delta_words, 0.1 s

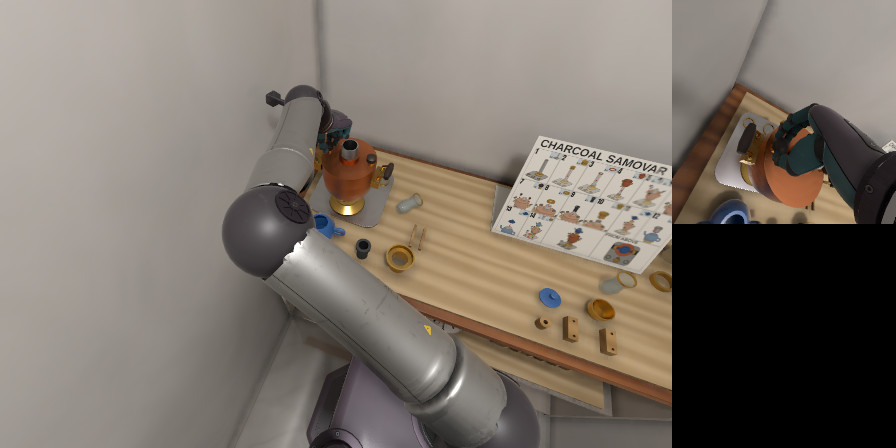R -17 603 607, 1 100 0, 48 -1 87, 19, tips 15 29 124, 25 63 125, 6 63 126, -10 41 57, -21 41 51. Base. Camera 857, 0 86 51, 100 0 0

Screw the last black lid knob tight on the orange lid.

R right 0 ccw 3 open 1t500498500i500502500m500502500r499500501l500499501 B500500500
